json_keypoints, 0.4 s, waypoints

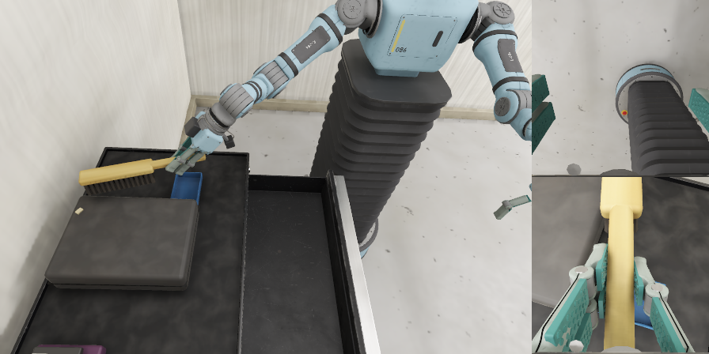R 440 -662 1106, 17 -66 -74, -96 -28 2, 21. L 552 211 1075, 0 0 -100, 0 -100 0, 120. Camera 986 -474 1714, -64 5 -76, 0 100 6
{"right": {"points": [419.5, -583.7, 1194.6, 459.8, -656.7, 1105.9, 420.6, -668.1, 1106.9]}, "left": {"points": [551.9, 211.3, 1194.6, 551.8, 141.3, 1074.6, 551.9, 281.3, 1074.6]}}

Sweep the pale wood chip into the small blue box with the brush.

{"right": {"points": [397.2, -649.7, 1209.2, 446.5, -711.1, 1118.1, 429.1, -722.1, 1118.4]}, "left": {"points": [551.9, 211.8, 1195.0, 551.9, 141.9, 1075.0, 551.9, 281.9, 1075.1]}}
